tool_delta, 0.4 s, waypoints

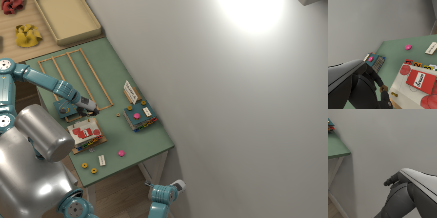R 227 1491 581, 0 100 0, 77 0 64, 72, tips 15 -12 123, 16 106 124, 6 44 74. L -181 1561 994, 0 100 1, -100 0 -8, 5, tips 18 -32 106, 18 -60 108, 6 -44 69. Base. Camera 1665, 10 82 56, 99 -12 0

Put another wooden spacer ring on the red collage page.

R500500500500500500499t500500500i500500500m500500500 L501500506500501500498t500500499i501503499m500500501 B500500500
